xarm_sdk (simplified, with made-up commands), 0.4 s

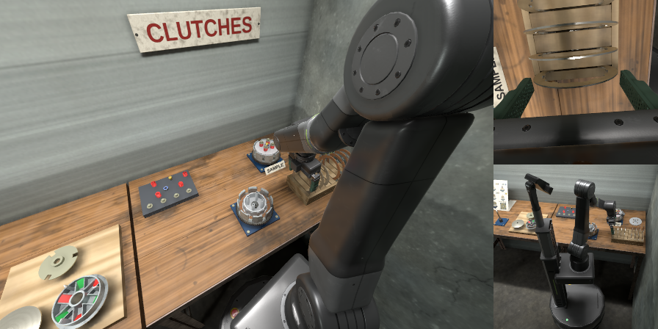R 336 279 952, 17 -3 -98, -20 -98 0, 110. Base. Head 50 45. Camera -118 64 1476, 46 54 -71, 77 -64 0
arm.set_servo_cartesian([336.2, 278.8, 951.8, -179.9, -10.0, -11.8])
arm.set_gripper_position(849)
base.move(0.0, 0.0, 0.0)
head.move(50.0, 44.9)

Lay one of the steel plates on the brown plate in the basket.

arm.set_servo_cartesian([336.6, 278.9, 929.9, -180.0, -10.0, -11.9])
arm.set_gripper_position(850)
